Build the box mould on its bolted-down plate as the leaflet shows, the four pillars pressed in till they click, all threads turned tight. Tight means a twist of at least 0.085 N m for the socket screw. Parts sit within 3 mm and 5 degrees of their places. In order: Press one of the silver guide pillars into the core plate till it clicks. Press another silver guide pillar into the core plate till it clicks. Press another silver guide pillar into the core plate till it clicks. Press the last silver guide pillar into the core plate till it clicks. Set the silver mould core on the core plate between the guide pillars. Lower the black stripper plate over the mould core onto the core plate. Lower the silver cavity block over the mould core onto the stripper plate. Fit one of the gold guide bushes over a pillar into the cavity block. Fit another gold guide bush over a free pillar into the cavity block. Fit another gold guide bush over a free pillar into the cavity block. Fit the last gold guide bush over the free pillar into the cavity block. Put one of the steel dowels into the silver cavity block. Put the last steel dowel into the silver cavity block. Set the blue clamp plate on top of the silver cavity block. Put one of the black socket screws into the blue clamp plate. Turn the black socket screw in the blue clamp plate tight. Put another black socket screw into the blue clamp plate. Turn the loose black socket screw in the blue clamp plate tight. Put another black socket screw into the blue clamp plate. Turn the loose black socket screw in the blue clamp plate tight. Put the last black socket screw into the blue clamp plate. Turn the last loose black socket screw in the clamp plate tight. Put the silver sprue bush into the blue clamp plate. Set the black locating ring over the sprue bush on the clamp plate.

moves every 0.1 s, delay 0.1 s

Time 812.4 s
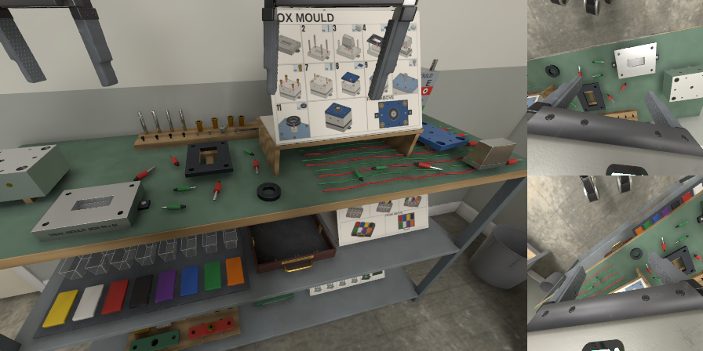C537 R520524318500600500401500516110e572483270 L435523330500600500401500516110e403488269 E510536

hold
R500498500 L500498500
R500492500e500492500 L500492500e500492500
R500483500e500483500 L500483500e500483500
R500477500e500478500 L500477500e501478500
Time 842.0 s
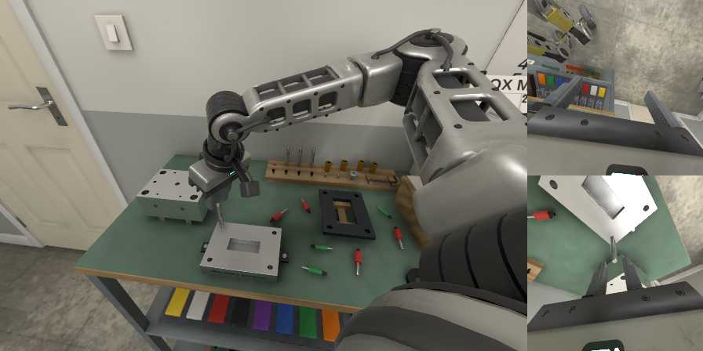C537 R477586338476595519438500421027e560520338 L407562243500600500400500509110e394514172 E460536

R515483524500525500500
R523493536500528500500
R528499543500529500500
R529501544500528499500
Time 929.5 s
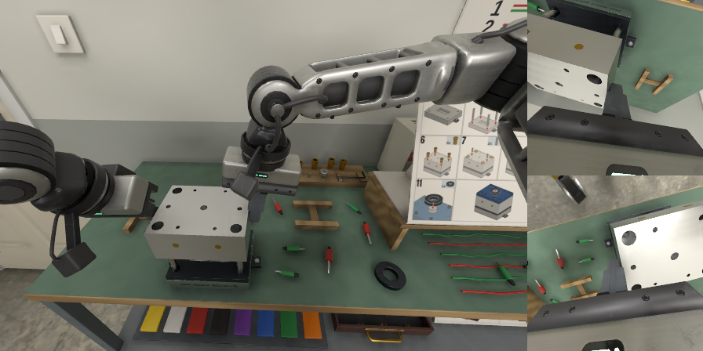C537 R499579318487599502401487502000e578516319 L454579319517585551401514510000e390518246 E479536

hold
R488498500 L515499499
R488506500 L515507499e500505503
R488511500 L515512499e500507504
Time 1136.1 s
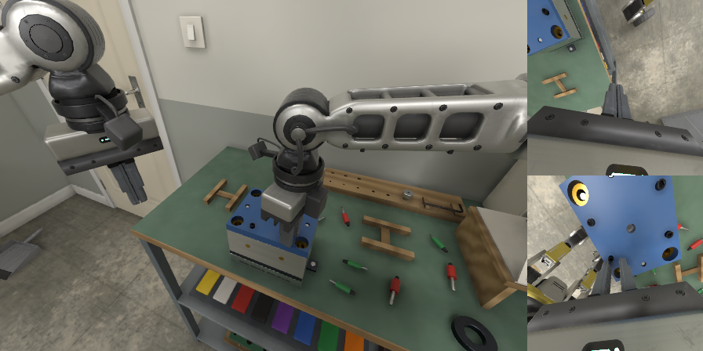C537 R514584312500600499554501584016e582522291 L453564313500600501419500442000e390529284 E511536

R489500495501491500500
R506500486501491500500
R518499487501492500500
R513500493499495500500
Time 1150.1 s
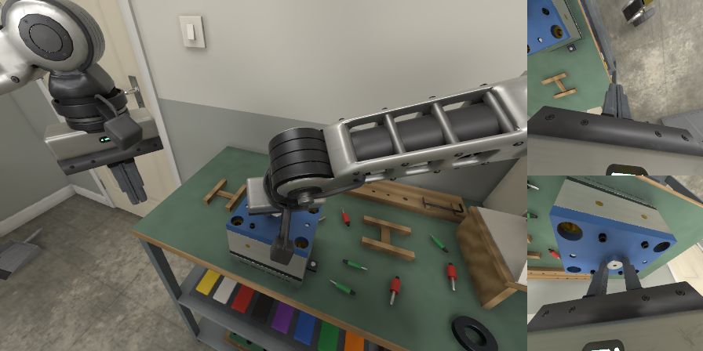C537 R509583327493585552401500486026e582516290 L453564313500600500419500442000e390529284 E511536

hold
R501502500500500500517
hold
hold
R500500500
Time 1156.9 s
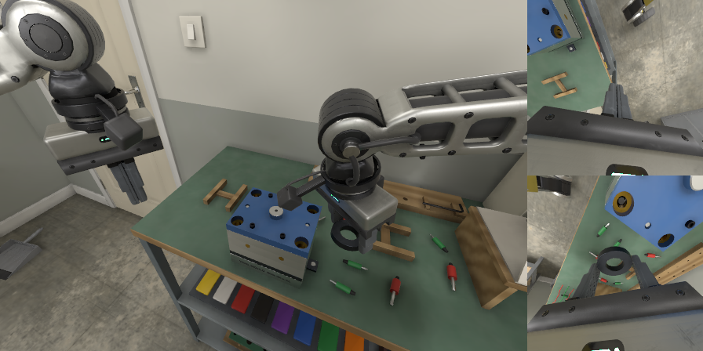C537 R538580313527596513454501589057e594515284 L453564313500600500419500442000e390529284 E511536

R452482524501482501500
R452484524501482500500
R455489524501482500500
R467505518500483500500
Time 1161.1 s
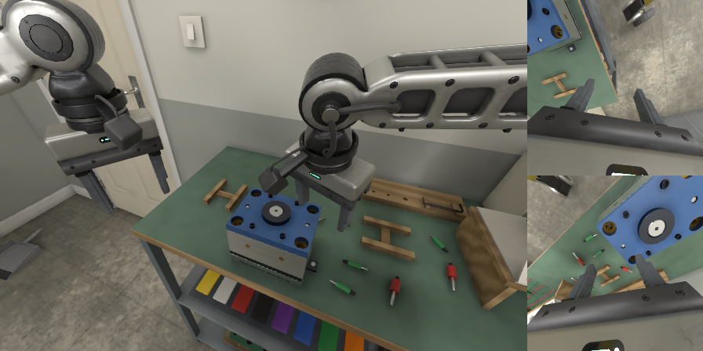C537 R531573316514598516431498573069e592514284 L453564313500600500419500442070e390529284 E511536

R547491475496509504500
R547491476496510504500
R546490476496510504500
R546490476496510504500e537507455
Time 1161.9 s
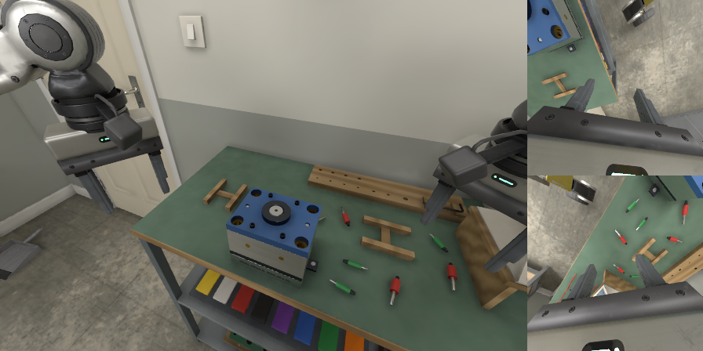C537 R571565296503600503454499589069e626519251 L453563313500600500419500442070e390529284 E511536

R524495487498505502500
R511498494
hold
hold
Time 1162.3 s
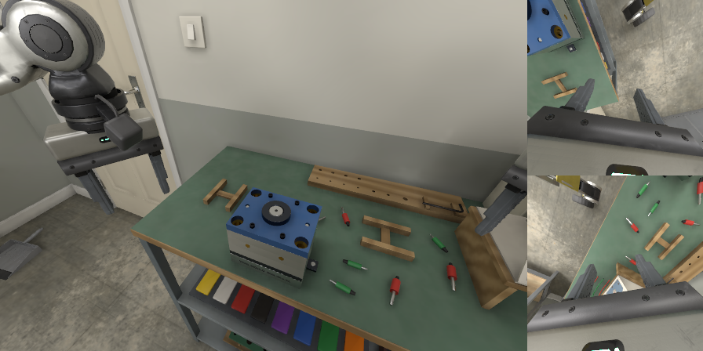C537 R581563290500600500461499592069e631523239 L453564313500600500419500442070e390529284 E511536

hold
hold
hold
hold
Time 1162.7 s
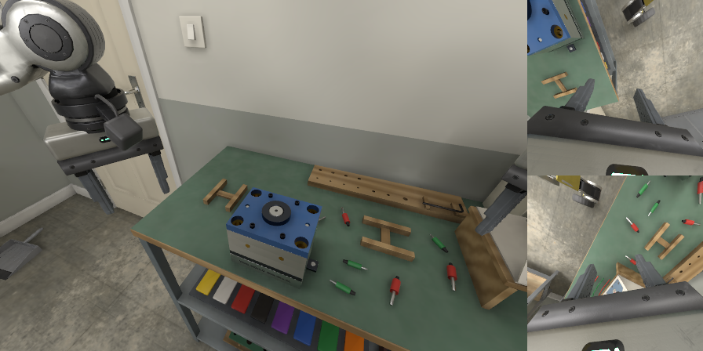C537 R581563290500600500461500592069e631523240 L453564313500600500419500442070e390529284 E511536

hold
hold
hold
hold
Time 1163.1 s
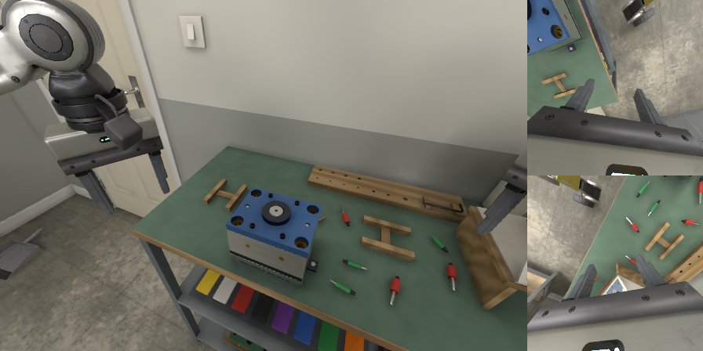C537 R581563290500600500461500592069e631523240 L453564313500600500419500442070e390529284 E511536

done
